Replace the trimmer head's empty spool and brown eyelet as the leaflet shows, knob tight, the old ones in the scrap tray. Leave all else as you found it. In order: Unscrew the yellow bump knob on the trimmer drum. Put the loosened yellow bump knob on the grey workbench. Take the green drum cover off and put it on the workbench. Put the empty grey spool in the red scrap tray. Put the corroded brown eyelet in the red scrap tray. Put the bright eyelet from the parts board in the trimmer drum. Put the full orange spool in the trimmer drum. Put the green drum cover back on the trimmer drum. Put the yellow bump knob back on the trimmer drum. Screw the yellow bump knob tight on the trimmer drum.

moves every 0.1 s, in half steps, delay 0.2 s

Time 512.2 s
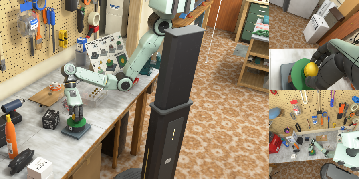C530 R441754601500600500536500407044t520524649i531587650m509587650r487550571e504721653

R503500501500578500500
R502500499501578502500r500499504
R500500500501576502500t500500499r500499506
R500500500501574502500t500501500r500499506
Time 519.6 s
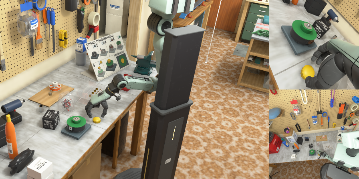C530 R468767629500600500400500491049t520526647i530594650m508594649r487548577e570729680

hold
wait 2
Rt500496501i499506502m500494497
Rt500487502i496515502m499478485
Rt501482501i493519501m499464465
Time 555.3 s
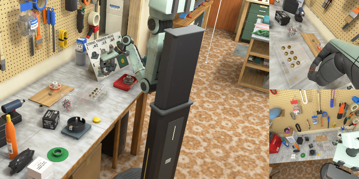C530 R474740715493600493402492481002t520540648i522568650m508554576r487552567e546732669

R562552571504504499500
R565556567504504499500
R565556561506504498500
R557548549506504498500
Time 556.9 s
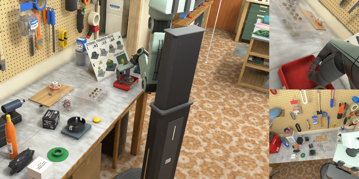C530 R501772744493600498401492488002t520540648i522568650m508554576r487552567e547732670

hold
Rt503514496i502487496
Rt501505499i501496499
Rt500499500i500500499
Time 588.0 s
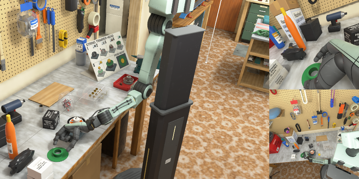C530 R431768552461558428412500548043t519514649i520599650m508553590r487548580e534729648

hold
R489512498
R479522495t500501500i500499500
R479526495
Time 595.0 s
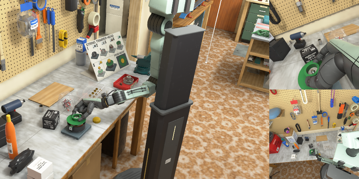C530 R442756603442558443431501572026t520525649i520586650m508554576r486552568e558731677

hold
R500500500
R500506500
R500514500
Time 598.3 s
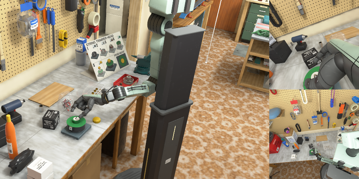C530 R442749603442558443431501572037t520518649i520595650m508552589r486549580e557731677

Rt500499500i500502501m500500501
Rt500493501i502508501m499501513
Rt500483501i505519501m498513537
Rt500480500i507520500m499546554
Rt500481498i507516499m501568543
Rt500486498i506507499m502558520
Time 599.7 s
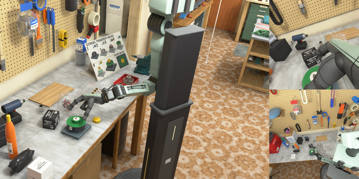C530 R443749604447562443428501569115t520489648i530621650m508624650r486549580e558731677

R521504522520476486500t500504500i500492500m500492500
R523508521521476488500t500507500i500490500m500490500
R525510523521476488500t500508500i500490500m500490500
R528512524522476490500t500510500i500490500m500489500
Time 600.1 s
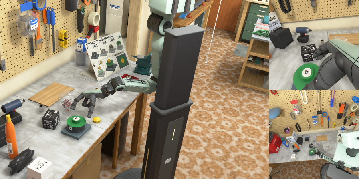C530 R448750609465576445416501555100t520496649i530615651m508616650r486549580e561731677

R529514526524476491500t500510500i500491500m500490500
R529516526524476491500t500510500i500498500m500495500
R530518523523478492500t500503500i500497500m500496500
R530518523523478494500t500502500
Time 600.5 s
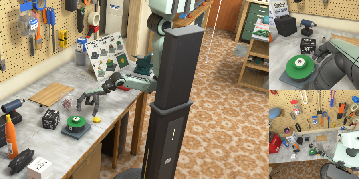C530 R455753614481587454408500538076t520507649i530602650m508603650r486549580e564730677

R530520523525476493500i500500499m500499500
R529522521526476495500t500507499i500498499m500496499r500500498
R528522519525476497500t500501500i500499500m500499500r500499500
R528522517525476497500t500503500i500497500m500498500
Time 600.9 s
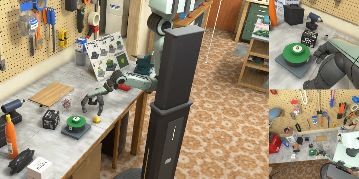C530 R462758620494595469402500521068t520512649i530599650m508599650r486549580e567730678

R525520516525476499500t500498500i501500500m500502500r500500501
R525522514525478499500
R523522511523478500500i500501500
R515516507517482500500
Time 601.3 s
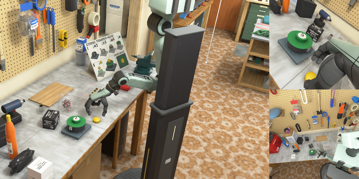C530 R468763625499599487400500502063t520515649i530597650m508597650r486548580e569729681

R506508504509492501500
hold
hold
hold
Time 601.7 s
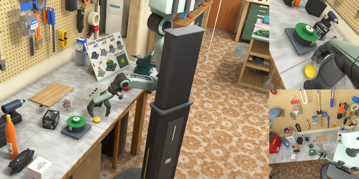C530 R472766627500600500400500490066t520513649i531598650m508599649r486548580e570728683

R489514504
R477528508t500501500i500499500m500499500
R479532508
R487532505t500502500i500498500
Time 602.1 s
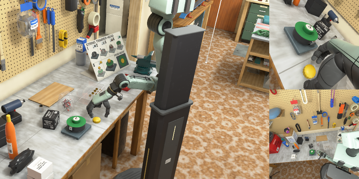C530 R470769628500600500400500490066t520513649i531598650m508599649r486548580e570729681

R496530501t500503500
R500526500t500507500i500497500m500497500r500500498
R502516499t500501500i500499500m500500501r500500499
Ri500501500m500499500r500500501
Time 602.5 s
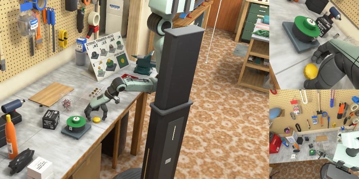C530 R468775628500600500400500490062t520516649i531596650m508598649r486548580e570729681

Rt500497500r500500501
Rt500501500i500498500m500498500
Rt500505500i500494500m500495500
Rt500509500i500491500m500492500
Rt500510500i500494500m500490500
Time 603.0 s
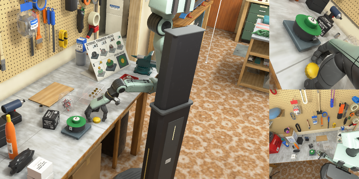C530 R468777628500600500400500490059t520517649i531595650m508596650r486548580e570728681

Rt500504500i500495500m500495500
Rt500498500i500496500m500499500
Rt500505499i500498500m500498499r500500499
Rt501513497i500496499m500494498r500500496
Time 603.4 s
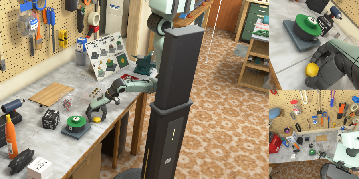C530 R468776628500600500400500490044t520524649i531587650m508588650r486548580e570728681

Rt501519496i499493498m500492497
Rr500500496
Rt501517497i499491499m500490498r500500497
Rr500500497
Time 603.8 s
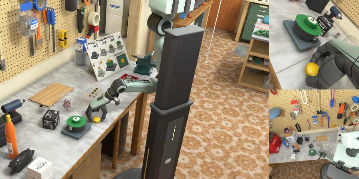C530 R468777628500600500400500491040t520527648i531585649m508587649r486549576e570728681

R500498500r500501497
R501490502i499492498r500501497
R500482500t501515497i499493498m499492497r500501497
R500478500t501514498m499492498r500501497
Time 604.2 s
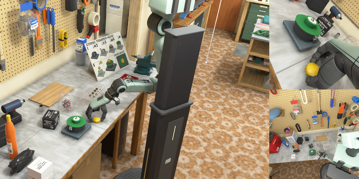C530 R468776628500600500400500491040t520526648i531584650m508586650r486549572e570728681

R498476501t501513498i499494499m500493498r500501497
R498478501r500501498
R499478498r500501499
R502486499
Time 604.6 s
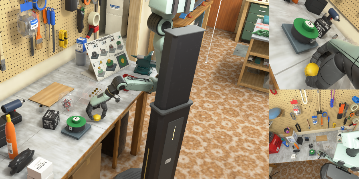C530 R468771629500600500400500491040t520526649i530584650m508586650r486551568e570729681

hold
Rt500512498i500495499
Rm500494499
R497498499500496500500
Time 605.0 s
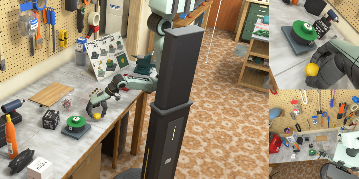C530 R468769628500600500400500491040t520526649i530584650m508586650r486551568e569729680

R493484494500484500500
R490470491500472500500
R487466488500468500500t501511498i499496499
R486466484500466500500t501510498
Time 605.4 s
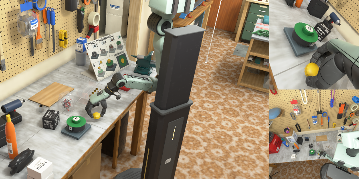C530 R467767628500600500402500482041t519526649i531584650m508586650r486551568e569729679

R482468481500466500500m500494498
R480468480500466500500
R480470480499466498500t501512498i499495499
R479470478499466498500t501514498i499494499m500493498
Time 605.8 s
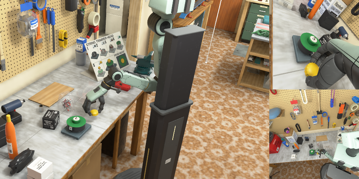C530 R464760624500600500410500457041t520526648i531585650m508586650r486551568e564730674

R478472474500466500500
R476472475500466500500
R476474475499466498500
R475478473499466498500t501512498
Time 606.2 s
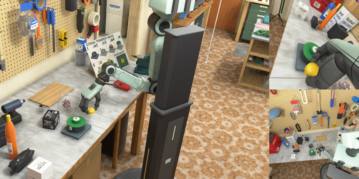C530 R459753619500600501424500435040t520526649i530585650m508586650r486551568e554732669

R475480473498466501500
R475482473498466501500t501511498i500495499m500494498
R476486475500466500500
R474488476500466500500t501510498
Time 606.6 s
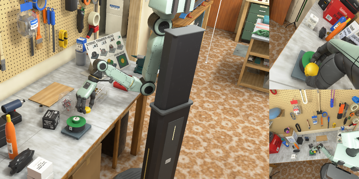C530 R453748613500600500444500417041t520526649i530585650m508586650r486551568e540732664

R474492476499468498500i499496499
R476494475499468498500
R478498476500466500500t501512498i499495499
R479502478500466500500t501513497m499493498
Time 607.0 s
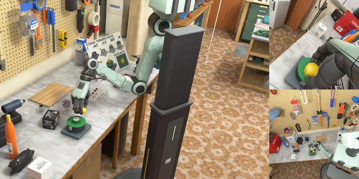C530 R448746607500600500467500405041t520526649i531585650m508586650r486551568e527730660

R480506480498466501500t501514497i499494499
R483510483498468501500
R487516488500476500500
R493522494500486500500t500514498i499493499m500492498
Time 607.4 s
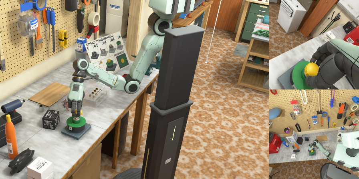C530 R443747603500600500494500400040t520526648i530585650m508586650r486551568e515726657

R499514498
Rt500514497
hold
R500500500t501512498i500495499m500493498
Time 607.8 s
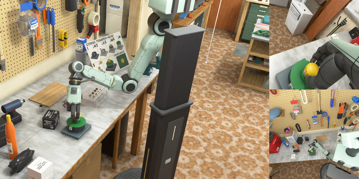C530 R441751601500600500503500400040t520526649i530585650m508586650r486551568e512725656

R500502500t501511498m500494498
R498504501
R499508503t500511498
R499508503
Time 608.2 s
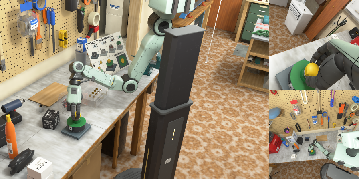C530 R442751601500600500503500400040t520526648i531585650m508586650r486551568e512725656

R500506500
R500506500
R500510500
Rt500513498
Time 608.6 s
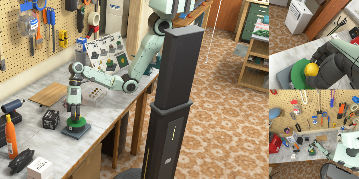C530 R441752602500600500503500400040t520526648i531584650m508586649r486551568e512725656

hold
Rt501515497i499494498m500493498
hold
Ri499494499
